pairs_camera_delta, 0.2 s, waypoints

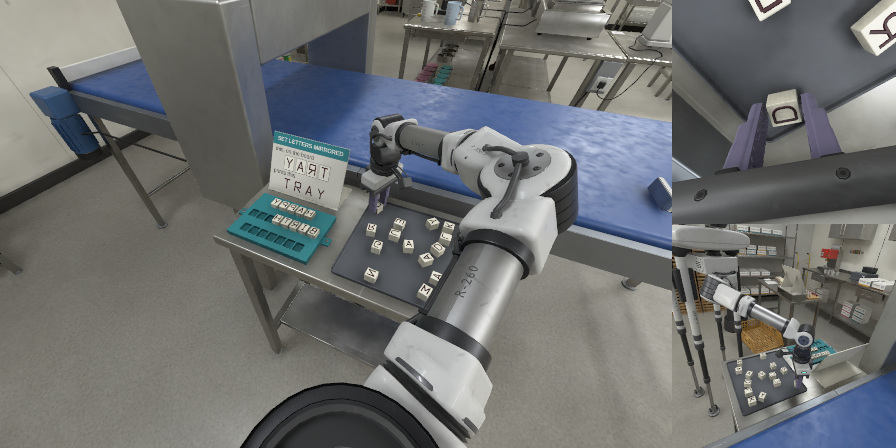R 118 -55 795, 0 69 73, -73 50 -47, 31. Base. Head 2 46. Camera 559, 0 -70 -72

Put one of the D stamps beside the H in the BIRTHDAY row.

position x=+0 y=+0 z=+0 grip=-29 | base forward=+0 left=+0 turn_left=+0.0
